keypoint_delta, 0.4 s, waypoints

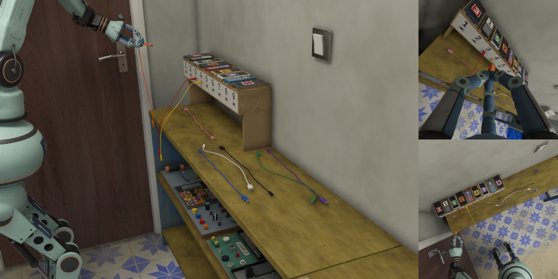R -311 354 2025, 86 50 9, 31 -39 -87, 0, tips 0 -5 148, 4 5 147, -7 6 147. Base. Camera 1460, -2 37 93, 100 5 0

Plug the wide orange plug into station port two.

R494552485510469531511470531t500510495i492493495m508494495 B500500500
